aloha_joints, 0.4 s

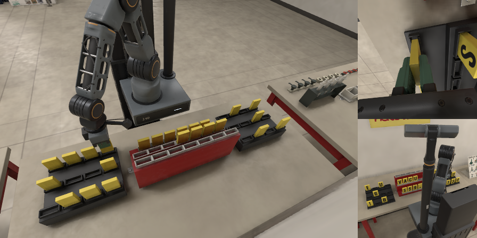R joints 45 12 129 0 39 -133, 302 -245 88, 1 0 -100, 100 -4 1, 11. Torso joints 473. Base. Camera 730 -173 658, -57 32 -76, 42 91 6
[0.792, 0.215, 2.245, 0.005, 0.673, -2.330, 0.12, 0.473, 0.000, 0.000, 0.000]

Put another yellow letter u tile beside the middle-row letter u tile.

[0.689, 0.058, 2.221, 0.003, 0.856, -2.226, 0.00, 0.473, 0.000, 0.000, 0.000]
